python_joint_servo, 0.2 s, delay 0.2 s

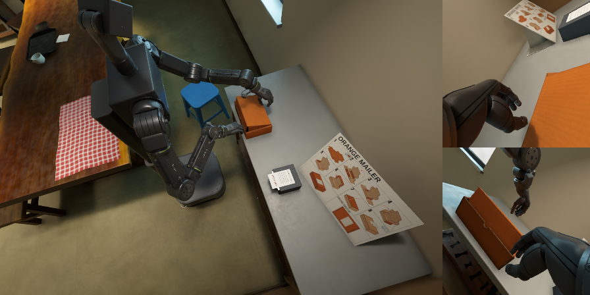R joints -6 36 -40 125 -14 -54 48, 395 -114 113, 26 7 -96, 94 22 26, 20, tips 12 23 105, 18 55 106, 3 56 106, -10 56 102, -23 58 92. L joints 36 5 -39 69 28 -53 -4, 605 -10 118, 7 -5 -100, -80 60 -9, 20, tips 13 -23 105, 17 -56 105, 3 -56 105, -11 -56 102, -24 -58 92. Torso joints 901. Base. Camera 284 -682 1119, 0 45 -89, 95 -28 -14
right.servo_j([-0.111, 0.633, -0.703, 2.182, -0.237, -0.945, 0.831])
right.gripper.move(0.020)
right.move_thumb(0.012, 0.023, 0.105)
right.move_index(0.018, 0.055, 0.106)
right.move_middle(0.003, 0.056, 0.106)
right.move_ring(-0.010, 0.056, 0.102)
right.move_little(-0.023, 0.058, 0.092)
left.servo_j([0.628, 0.091, -0.684, 1.201, 0.486, -0.923, -0.065])
left.gripper.move(0.020)
left.move_thumb(0.013, -0.023, 0.105)
left.move_index(0.017, -0.056, 0.105)
left.move_middle(0.003, -0.056, 0.105)
left.move_ring(-0.011, -0.056, 0.102)
left.move_little(-0.024, -0.058, 0.092)
torso.move(0.901)
base.move(0.000, 0.000, 0.000)

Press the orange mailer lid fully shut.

right.servo_j([-0.238, 1.041, -0.504, 2.218, -0.101, -0.562, 0.962])
right.move_thumb(0.013, 0.023, 0.104)
left.servo_j([0.396, 0.308, -0.749, 1.721, 0.464, -0.946, 0.047])
left.move_thumb(0.012, -0.023, 0.105)
